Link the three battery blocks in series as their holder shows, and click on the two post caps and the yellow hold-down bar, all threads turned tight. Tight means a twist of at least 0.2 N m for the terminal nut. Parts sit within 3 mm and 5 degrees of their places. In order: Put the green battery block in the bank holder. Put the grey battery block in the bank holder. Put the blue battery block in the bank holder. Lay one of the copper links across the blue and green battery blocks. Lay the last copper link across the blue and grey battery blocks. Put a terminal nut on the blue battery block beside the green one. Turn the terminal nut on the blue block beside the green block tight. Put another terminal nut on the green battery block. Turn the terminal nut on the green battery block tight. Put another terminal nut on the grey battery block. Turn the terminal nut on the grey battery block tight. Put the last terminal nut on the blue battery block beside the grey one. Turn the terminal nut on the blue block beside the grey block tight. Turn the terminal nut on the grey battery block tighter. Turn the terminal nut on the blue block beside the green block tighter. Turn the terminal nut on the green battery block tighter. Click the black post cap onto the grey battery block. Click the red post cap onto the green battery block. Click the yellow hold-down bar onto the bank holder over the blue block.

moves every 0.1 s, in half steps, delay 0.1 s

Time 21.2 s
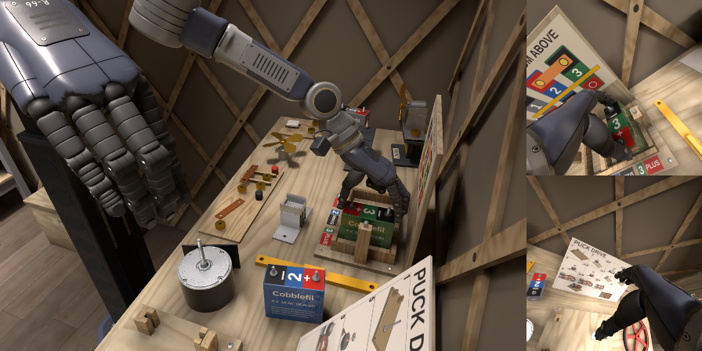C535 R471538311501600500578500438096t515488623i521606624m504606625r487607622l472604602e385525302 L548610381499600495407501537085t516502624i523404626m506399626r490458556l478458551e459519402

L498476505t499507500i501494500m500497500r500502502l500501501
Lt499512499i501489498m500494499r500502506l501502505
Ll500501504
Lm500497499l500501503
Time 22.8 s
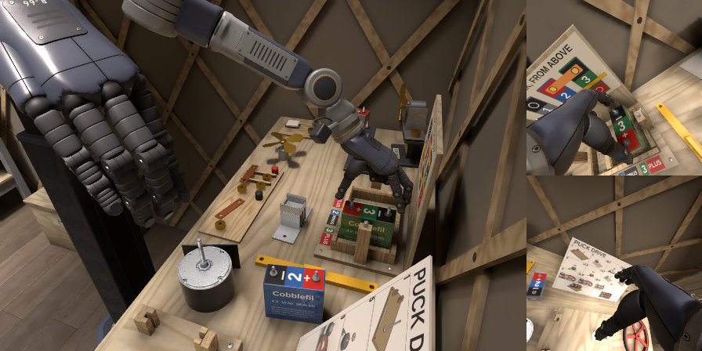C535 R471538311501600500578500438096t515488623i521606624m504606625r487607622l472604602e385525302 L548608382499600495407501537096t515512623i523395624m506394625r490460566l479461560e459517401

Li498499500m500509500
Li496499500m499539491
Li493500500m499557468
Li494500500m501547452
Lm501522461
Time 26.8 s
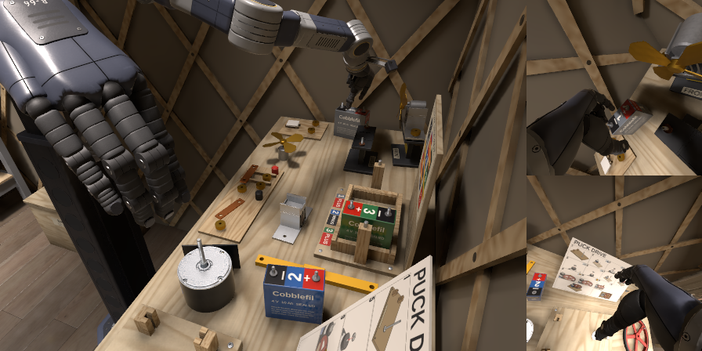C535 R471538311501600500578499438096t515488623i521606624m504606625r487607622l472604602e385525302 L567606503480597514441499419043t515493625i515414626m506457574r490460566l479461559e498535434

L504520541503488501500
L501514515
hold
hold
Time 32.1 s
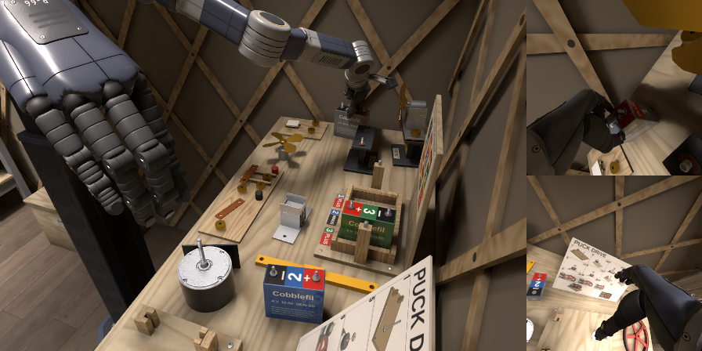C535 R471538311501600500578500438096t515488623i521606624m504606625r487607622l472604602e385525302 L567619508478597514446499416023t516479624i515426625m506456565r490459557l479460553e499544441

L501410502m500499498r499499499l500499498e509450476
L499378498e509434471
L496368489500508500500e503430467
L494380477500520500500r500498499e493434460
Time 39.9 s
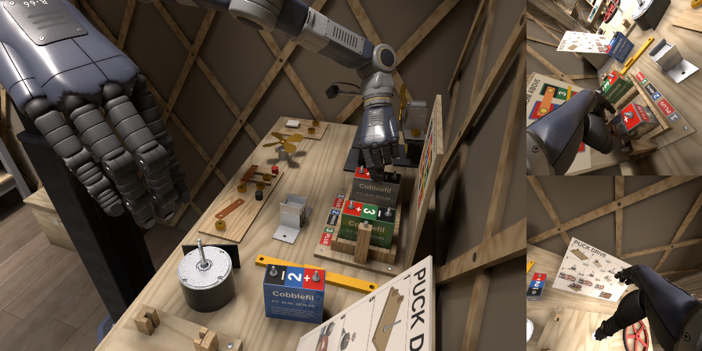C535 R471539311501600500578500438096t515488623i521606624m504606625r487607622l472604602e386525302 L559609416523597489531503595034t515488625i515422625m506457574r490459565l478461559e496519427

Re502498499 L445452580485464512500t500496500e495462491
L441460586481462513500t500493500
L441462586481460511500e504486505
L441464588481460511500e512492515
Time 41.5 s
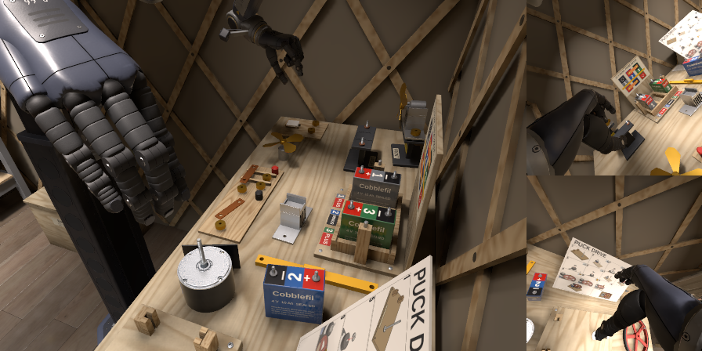C535 R471538311501600500578499438096t515488623i521606624m504606625r487607622l472604602e385525302 L516577480537585463440552560031t515485625i515422625m506457574r490459566l478461559e511500469

L500500500500500500500
L498500501
Rm500499500
Ri498500500m500485500r500492501l500499501
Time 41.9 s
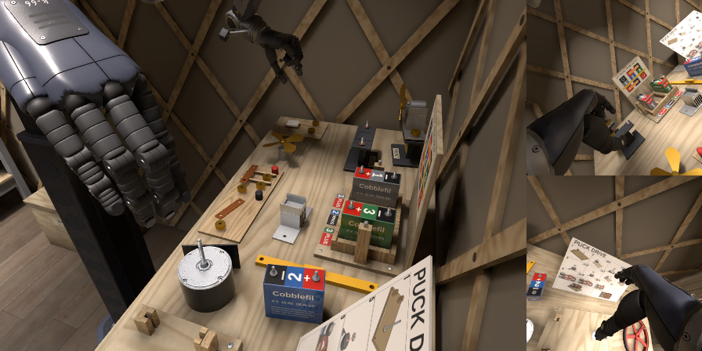C535 R471538311501600500578500438096t515488623i521606624m504606625r487607622l472604602e385525302 L516577480537585463440552560031t515485625i515422625m506457574r490459566l478461559e511500469

Ri496500500m500453485r500462496l502480507
Ri495500500m501445465r502437471l505448498
Rm502460454r502448450l507438471
Ri498500500m502483465r502475452l505460452
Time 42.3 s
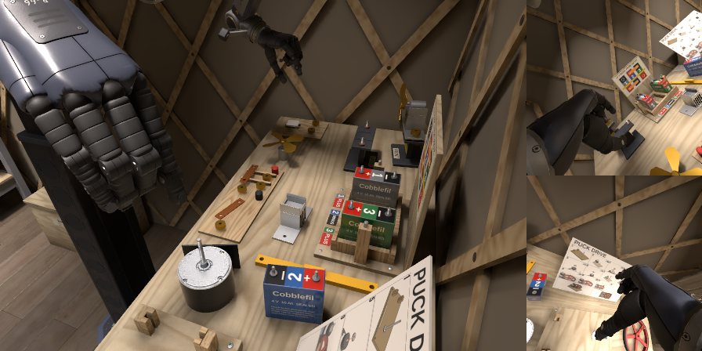C535 R471538311501600500578499438076t515488623i517605624m505552600r488552605l475564607e385525302 L516577480537585463440552560031t515485625i515422625m506457574r490459566l478461559e511500469

Rr501496474l502488464
Rl500501483
hold
R502504506498492501500t500508501i500492501r500500499l500500497
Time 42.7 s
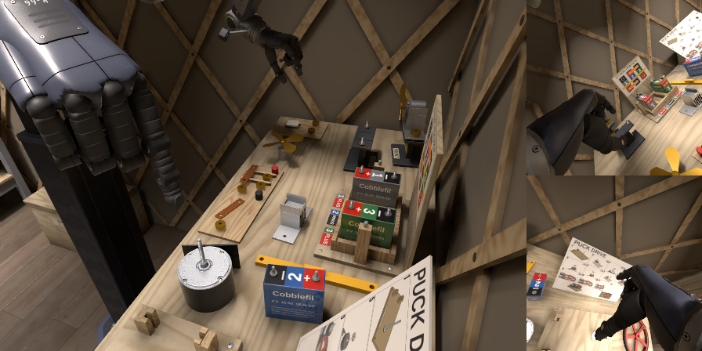C535 R471538311501600500578499438071t515488623i515605624m506543575r490540567l478539562e385525302 L516577480537585463440552560031t515485625i515422625m506457574r490459566l478461559e511500469

R511516513495480504500t500512501i500489501
R521530524489466506500t500514501i500488501
R531542534484452508500t500512500
R536550538481442507500t500512501i500486501m500500498r500501498l501500499e515522501
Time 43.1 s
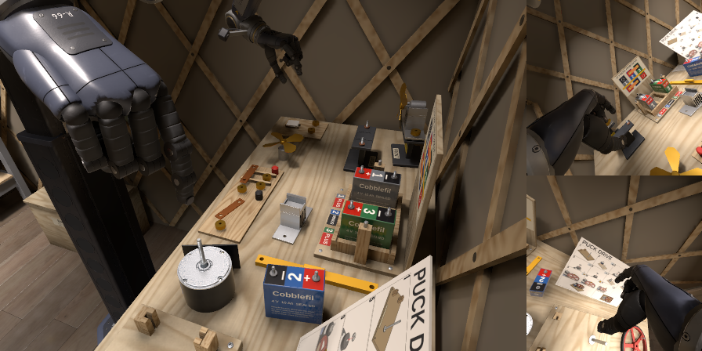C535 R475543314498600494589499454052t515501624i515593625m506543575r490540567l478539560e388529302 L515577480537585463440552560031t515485625i515422625m506457574r490459566l478461559e511500469

R537554540480438505500t500503500i500497500m500501500r500500499l501500500e514524504
R533552541480438503500t500507500i500494500e512526504 L498498501
R533552540479440501500t501524497i501480498m500500498r500500498l500501498e513528506
R533554540480440498500t500506500i500492500m500500499r500501500l500501500e511530507
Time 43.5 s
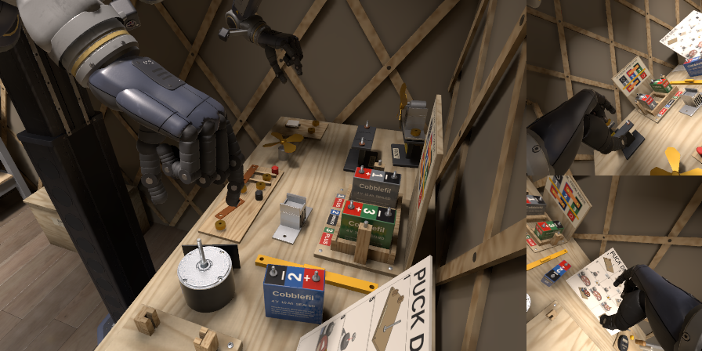C535 R483555322500598478600500499038t515511625i515584626m506544574r490540566l479539559e391534303 L516577480537585463440552560031t515485625i515422625m506457574r490459566l478461559e511500469

R533554540479438495500t500491500i500507500m500500501r500500501l500500501e505534509
R532554538480438492500i499514500e503532509
R531552536482440491500m500500501
R529552536483440489500
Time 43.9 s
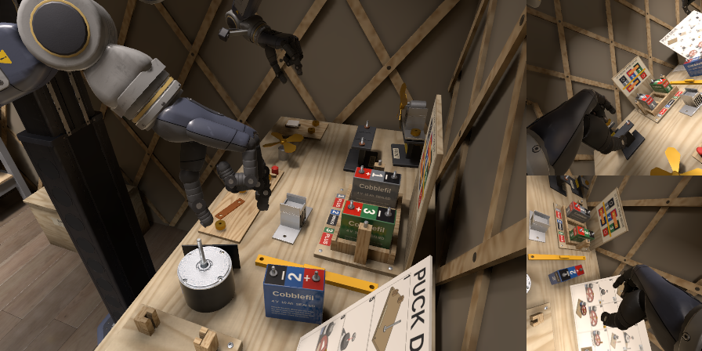C535 R492567330517593467589500545041t515509625i515585625m506544575r490540566l479539560e392541305 L516577480537585463440552560031t515485625i515422625m506457574r490459566l478461559e511500469

R529554534482438485500
R531554534484438484500
R531556534488440483500
R530564532490440482500
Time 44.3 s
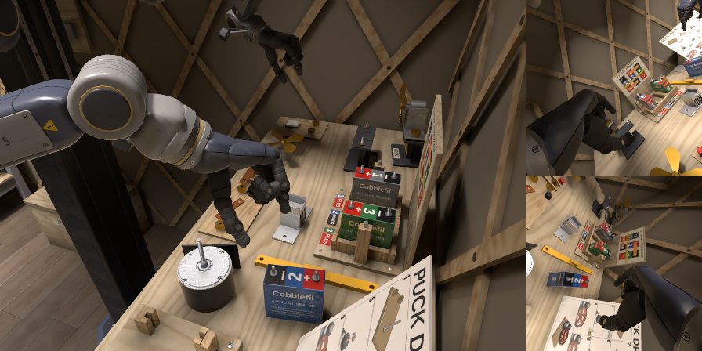C535 R500579338541586470559500580043t515507624i515586625m506544574r490540566l479539560e394547308 L516577480537585463440552560031t515485625i515422625m506457574r490459566l478461559e511500469

R529576528492442482500
R525586523494452483500e520546527
R517590518495464487500e519546530
R508580510497478492500e512540528
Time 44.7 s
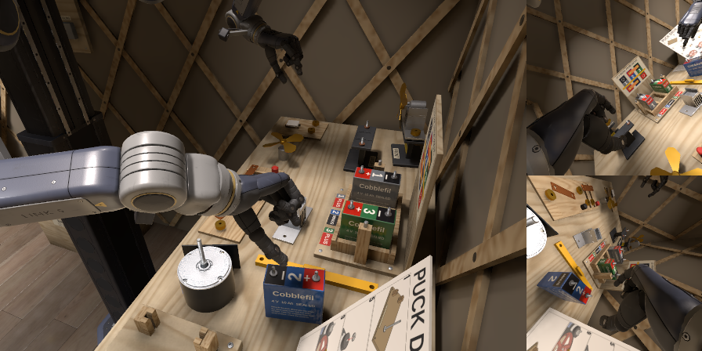C535 R507597344560578485525499597043t515507624i515586625m506544574r490540566l479539560e397557314 L516577480537585463440552560031t515485625i515422625m506457574r490459566l478461559e511500469

R502562506
R498536501497498499500
R496514501
hold
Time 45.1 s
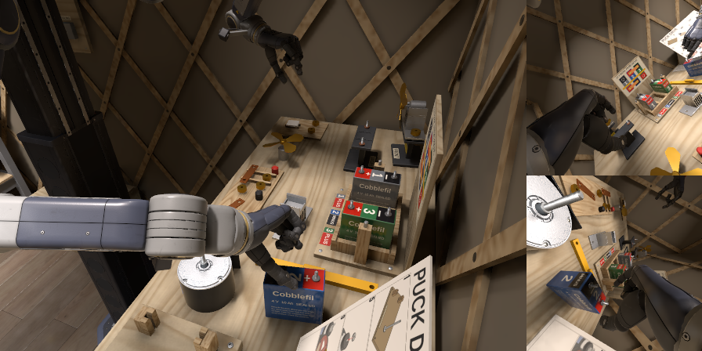C535 R508609345563577489518500598043t515507624i515586625m506544574r490540566l479539560e398562317 L516577480537585463440552560031t515485625i515422625m506457574r490459566l478461559e511500469

hold
hold
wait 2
R498496501
R496496501
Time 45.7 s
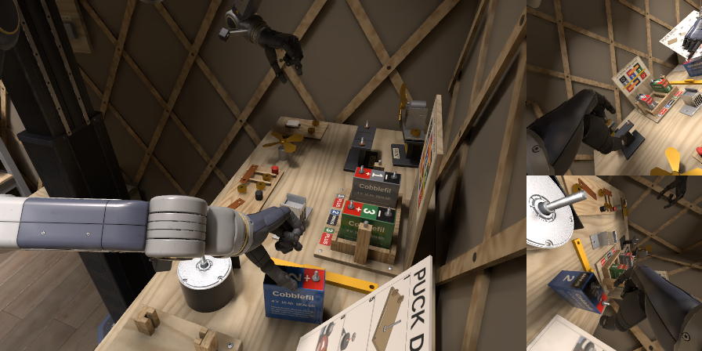C535 R508609345563577488518500598043t515507624i515586625m506544574r490540566l479539560e398562317 L516577480537585463440552560031t515485625i515422625m506457574r490459566l478461559e511500469

hold
hold
hold
R498512501
R498526501
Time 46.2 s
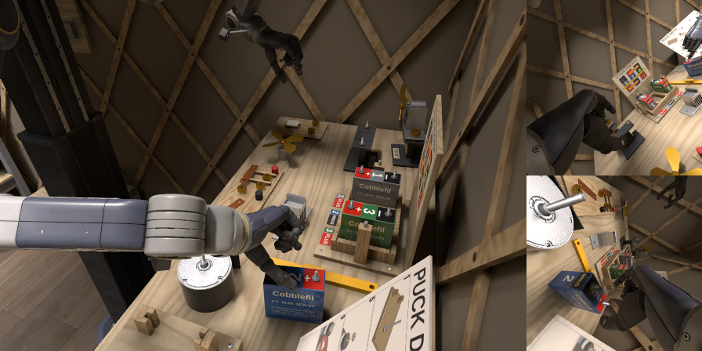C535 R508610345563577488518500598043t515507624i515586625m506544574r490540566l479539560e398562317 L516577480537585463440552560031t515485625i515422625m506457574r490459566l478461559e511500469

R499534503
R499536503
R498534505502500499500e503512509
R497526503
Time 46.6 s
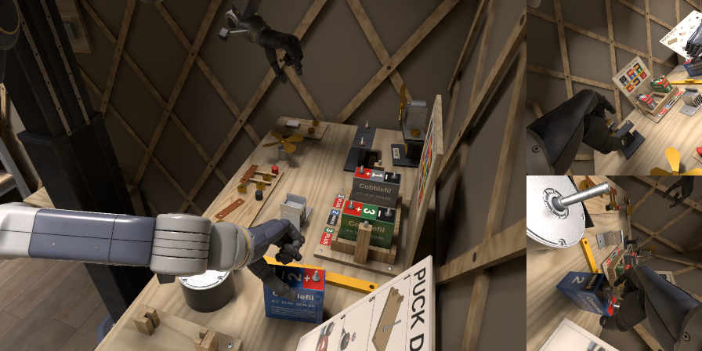C535 R508618346563577489518500598043t515507624i515586625m506544574r490540566l479539560e398566320 L516577480537585463440552560031t515485625i515422625m506457574r490459566l478461559e511500469

R496514501
hold
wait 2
Rt500505500i500494500
hold
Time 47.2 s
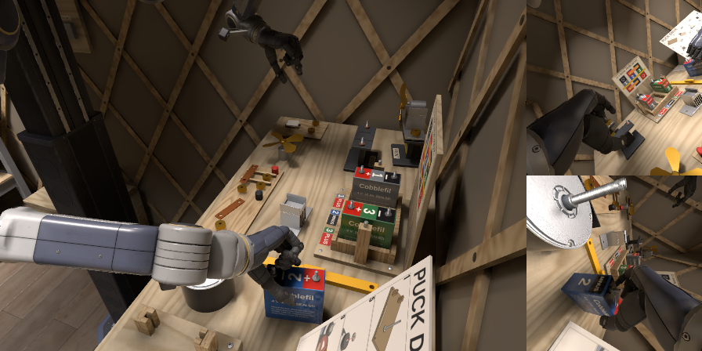C535 R508620346563577489518499598043t515507624i515586625m506544574r490540566l479539560e398566321 L516577480537585463440552560031t515485625i515422625m506457574r490459566l478461559e511500469

Rt500505500i500494500
Rt500504500i500495500
Ri500495500
Rt500503500i500495500
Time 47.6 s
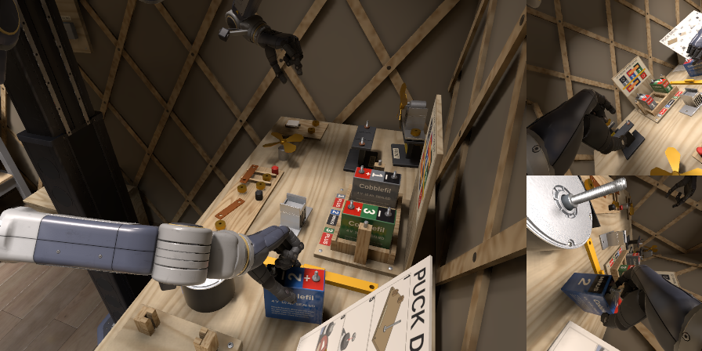C535 R508619346563577489518499598033t515513624i515578625m506544574r490540566l479539560e398566321 L516577480537585463440552560031t515485625i515422625m506457574r490459566l478461559e511500469

Rt500504500i500495500
Rt500504500i500501500
Rt500504500i500501500
Rt500504500
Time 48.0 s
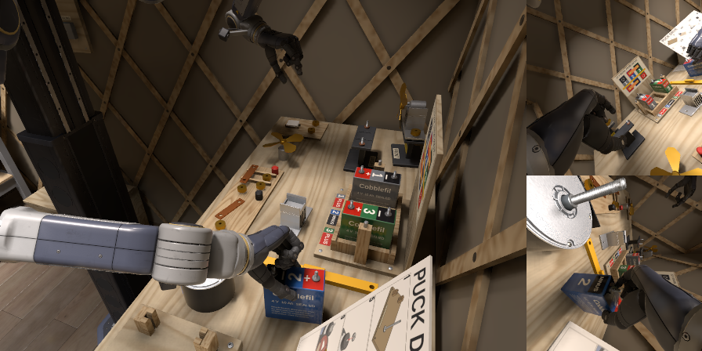C535 R508619346563577489518499598027t515518625i515577625m506544574r490540566l479539560e398566321 L516577480537585463440552560031t515485625i515422625m506457574r490459566l478461559e511500469

Rt500501500i500499500
Rt501517496i502481496m500500498r500500498l500500498
Rt503534489i505465489m500500497r500500497
Rt505545481i507456480m500500497r500500497l501500497
Rm500500497r500500497
Rt504545481i505456480m500500497r500500497l501501497
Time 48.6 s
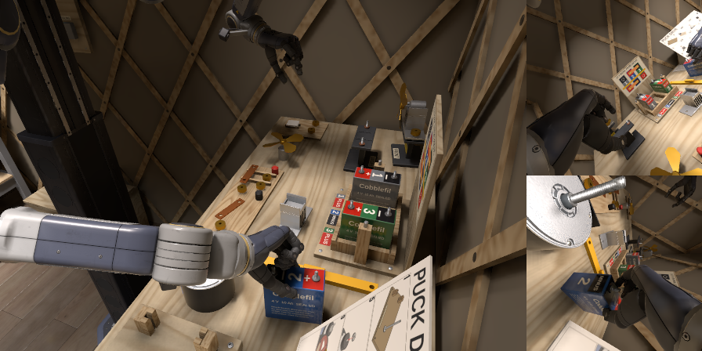C535 R508620345563577489518499598023t516521624i515574625m506544571r490540563l479539557e398566321 L516577480537585463440552560031t515485625i515422625m506457574r490459566l478461559e511500469

Rm500500497r500500497
Ri507455480m500500497r500500497l500500498
Rm500500497r500500497l500500498
R499488503
R499470503m500500497r500501498l500501498
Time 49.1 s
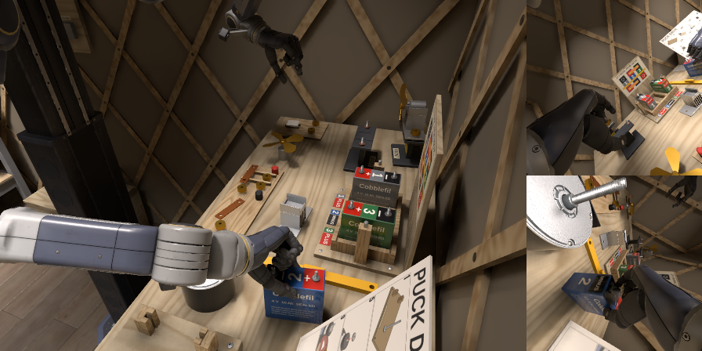C535 R508619345563577489518500598023t515521624i515574625m506544566r490540559l479540553e398566321 L516577480537585463440552560031t515485625i515422625m506457574r490459566l478461559e511500469

R500438500
R497406499
R494384502m500501498r499501499l500501499e504452463
R499380509e512446460
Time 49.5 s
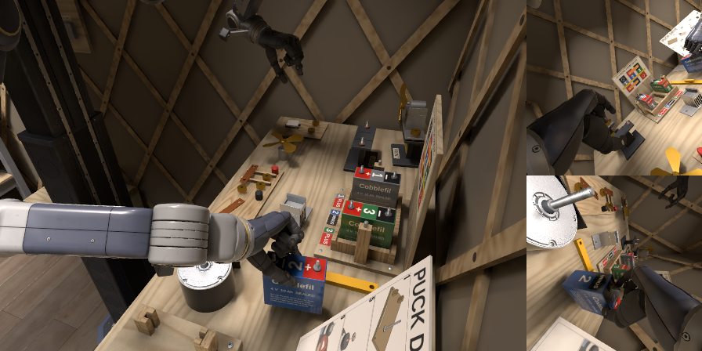C535 R508606345563577489518500598023t519521624i515574625m506544564r490541557l479541552e398559315 L516577479537585463440552560031t515485625i515422625m506457574r490459566l478461559e511500469

R514394523499502498500e531450468
R535414545499506498500t501544480r500502499e554458477
R552440565502508499500e574466487
R562468576502508499500e589476501
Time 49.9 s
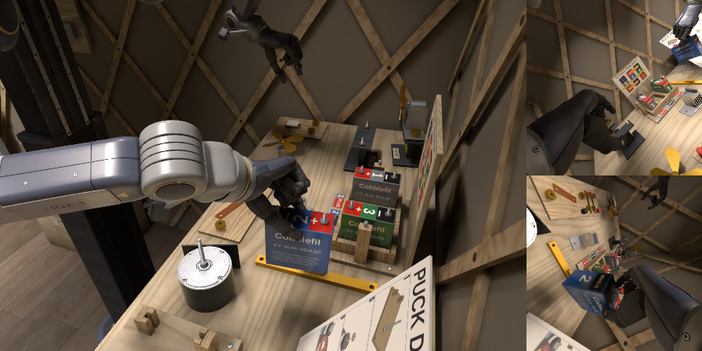C535 R514585352563577487521500598023t518522624i515574625m506545562r490542556l478541551e408550310 L516577479537585463440552560031t515485625i515422625m506457574r490459566l478461559e511500469

R566486581499508498500e594484514
R567492583499510498500t500543481i507454479e595488524
R565492583501510497500e596490533
R564492582501510497500e593490542
